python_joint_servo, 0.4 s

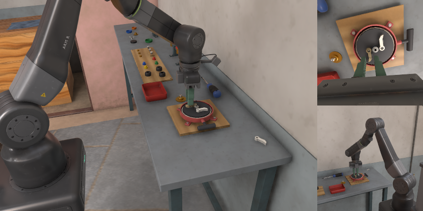R joints -24 44 83 0 54 -149, 562 155 69, 0 -1 -100, -12 -99 1, 20. Torso joints 470. Base. Camera 309 -584 542, 15 83 -53, 97 -22 -6
arm.servo_j([-0.425, 0.760, 1.446, -0.005, 0.940, -2.597])
arm.gripper.move(0.020)
torso.move(0.470)
base.move(0.000, 0.000, 0.000)

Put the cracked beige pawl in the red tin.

arm.servo_j([-0.421, 0.782, 1.452, 0.005, 0.910, -2.607])
